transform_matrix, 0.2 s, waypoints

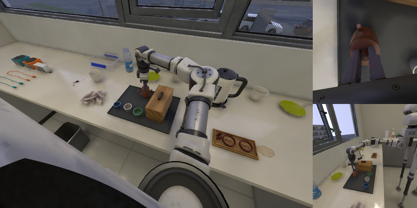R 733 367 106, 0 0 -100, -89 -46 0, 14. Base. Camera 240 35 600, 59 30 -75, 45 -89 0
matrix: 0.459 -0.889 0.003 0.733 -0.889 -0.459 0.005 0.367 -0.003 -0.005 -1.000 0.106; gripper: 0.014
base: 0.000 0.000 0.000

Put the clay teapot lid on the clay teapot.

matrix: 0.458 -0.889 0.003 0.733 -0.889 -0.458 0.006 0.367 -0.004 -0.005 -1.000 0.106; gripper: 0.054
